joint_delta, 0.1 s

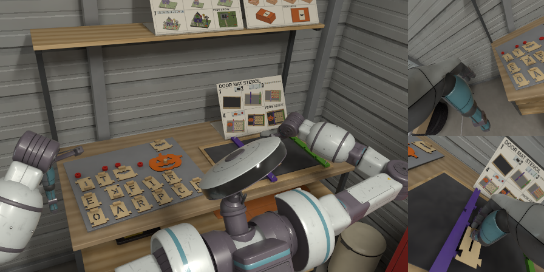R joints 145 89 -101 117 75 -65 33, 657 -494 67, -1 0 -100, 100 -2 -1, 6, tips 21 45 153, 29 71 155, 6 72 154. L joints 31 85 57 130 90 -111 46, 455 475 304, 0 1 -100, -97 -26 0, 119, tips 21 14 152, 30 -130 154, 6 -130 154. Torso joints 284. Base. Camera -449 439 1021, 75 -40 -53, -44 -90 6

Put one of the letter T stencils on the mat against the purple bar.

R495501498502493505502494t503524491i500483493m500492497 L500500500500500499500500 B500500500
